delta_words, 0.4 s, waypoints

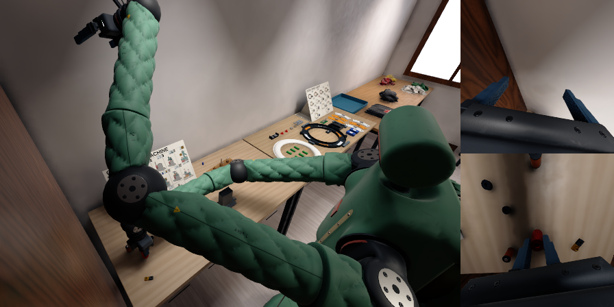R -310 906 489, 0 100 0, 79 0 -61, 24. L -409 161 762, -85 47 24, 38 24 89, 110. Base. Camera 950, 4 60 80, 100 -6 0

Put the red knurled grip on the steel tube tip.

R right 13 up 27 away 11 tipaway 0 close 8 L right 0 tipaway 0 B500500500
